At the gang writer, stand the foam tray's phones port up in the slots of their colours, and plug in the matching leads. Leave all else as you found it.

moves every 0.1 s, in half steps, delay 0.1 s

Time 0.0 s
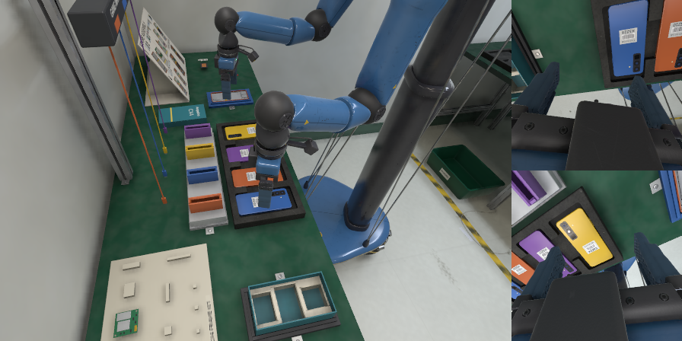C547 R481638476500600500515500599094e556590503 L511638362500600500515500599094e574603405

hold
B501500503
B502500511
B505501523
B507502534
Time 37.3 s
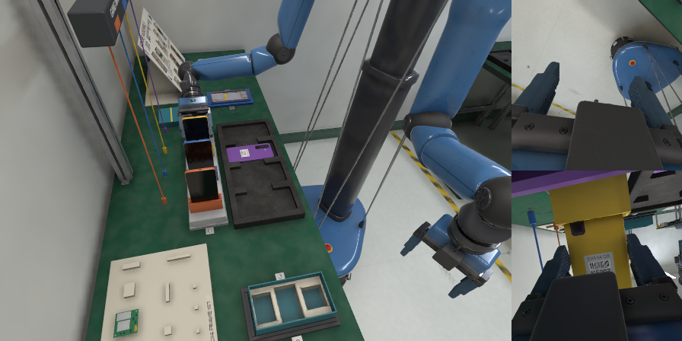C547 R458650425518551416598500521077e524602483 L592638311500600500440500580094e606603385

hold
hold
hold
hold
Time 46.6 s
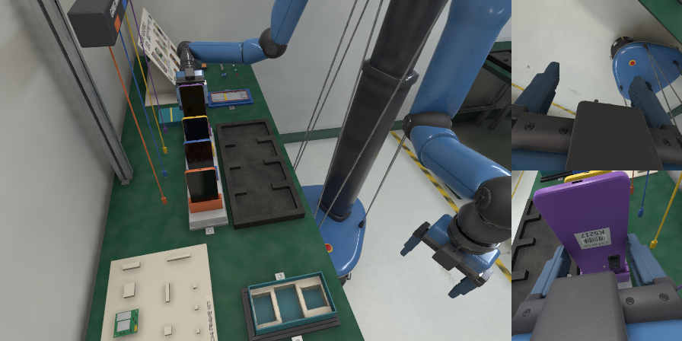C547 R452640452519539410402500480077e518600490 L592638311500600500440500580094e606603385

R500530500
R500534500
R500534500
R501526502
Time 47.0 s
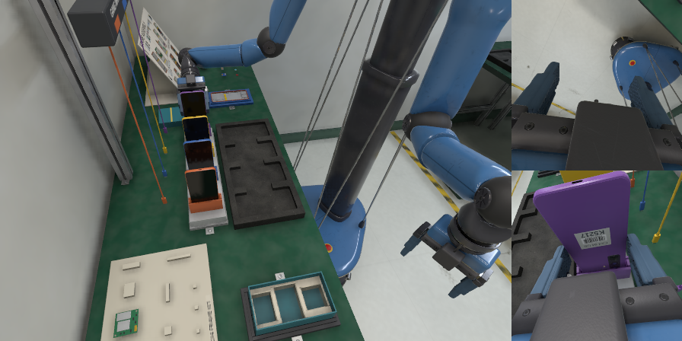C547 R452646452519539410402500480077e516600491 L592638311500600500440500580094e606603385

R501516502
R500506500
hold
hold
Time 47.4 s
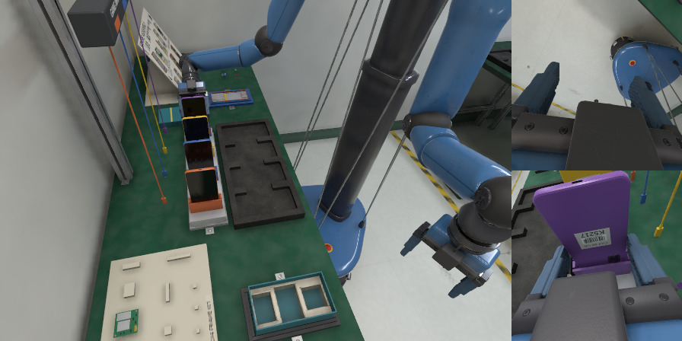C547 R452650452519539410402500480077e514599491 L592638311500600500440500580094e606603385

hold
R502502499500500500518
hold
hold
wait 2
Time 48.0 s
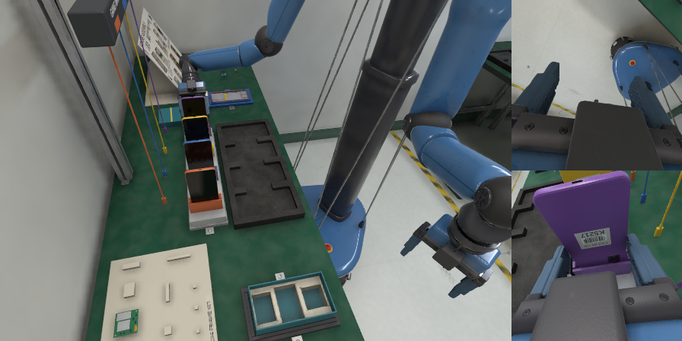C547 R452650452519539410402500480080e515599491 L592638311500600500440500580094e606603385

hold
R500498500
hold
hold
hold
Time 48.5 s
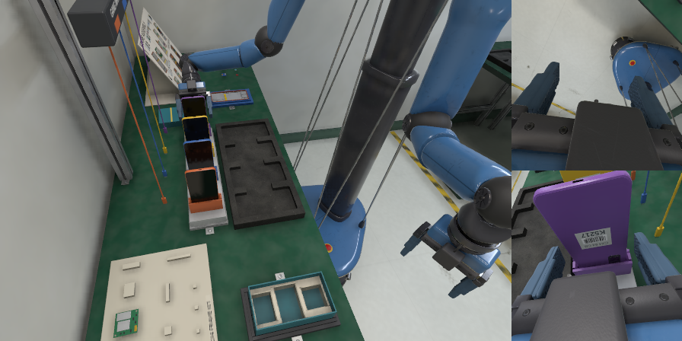C547 R452651452519539410402500480094e515599491 L592638311500600500440500580094e606603385

R496492513
R494480528502502499477
R494460537504508498500
R498444537504514496460
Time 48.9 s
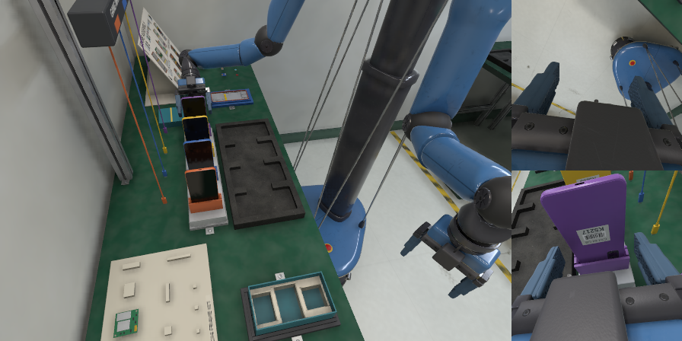C547 R451647456518540410402501481094e515599492 L592638310500600500440500580094e606603385

R505430522510524493460
R508418503513532491460
R514416479516540487472
R519420457519548484500
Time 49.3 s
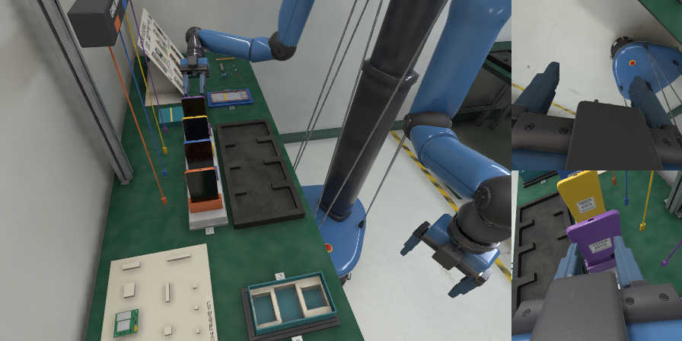C547 R452631459501547412400507502037e526602490 L592638311500600500440500580094e606603385

R519432435519550484500
R518446419519550484500
R518460411517550485500
R516474407518548487500
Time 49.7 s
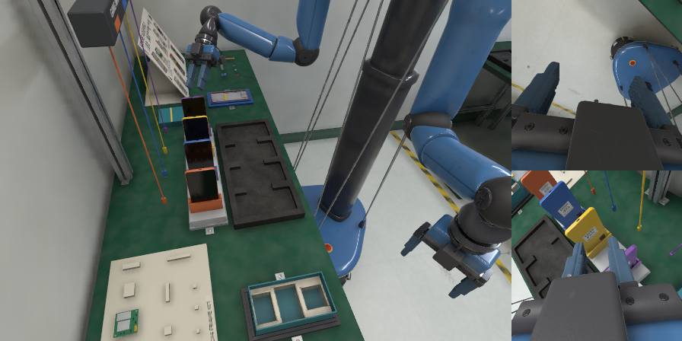C547 R456618444477562425410516541031e545604485 L592638310500600500440500580094e606603385

R514486403518546487500
R512496400516544487500
R510502396516544487500
R509510393518546487500
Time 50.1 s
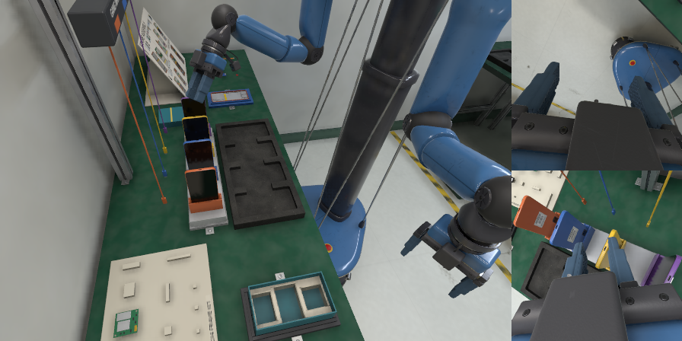C547 R459615423461574446432516572031e549604488 L592638311500600500440500580094e606603385

R507518389518548487500
R504524388518548487500
R500528393518544487500
R494530398512534489500
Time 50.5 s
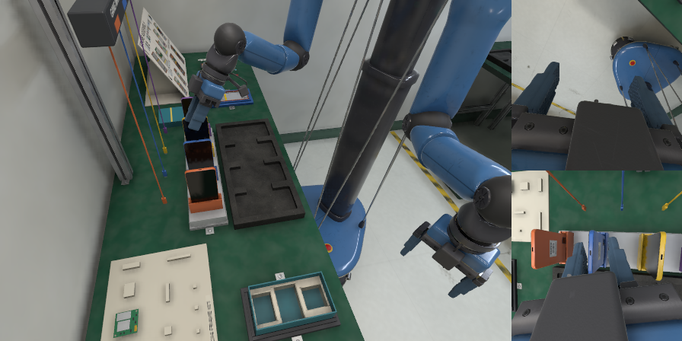C547 R460620398454585473464510593031e534603474 L592638311500600500440500580094e606603385

R491530411508524494500
R490526436504512496500
R489518461501504497500
R494508483
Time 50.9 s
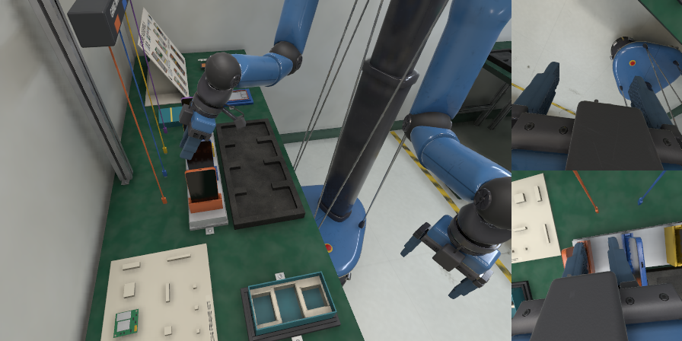C547 R458626381455588486479504598031e525597455 L592638310500600500440500580094e606603385

hold
hold
hold
R483508497
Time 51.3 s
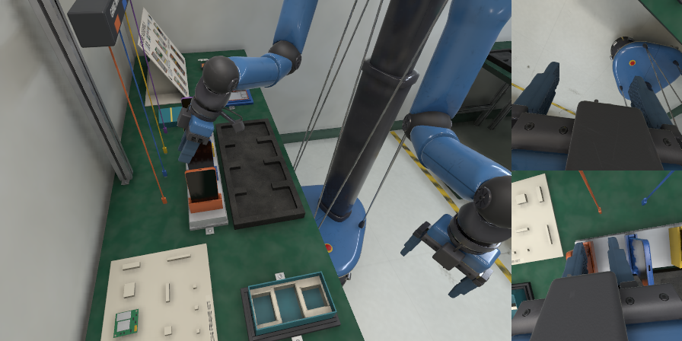C547 R458627379455588486479505598031e524596453 L592638311500600500440500580094e606603385

R463518494
R445528489
R436534488
R436540488
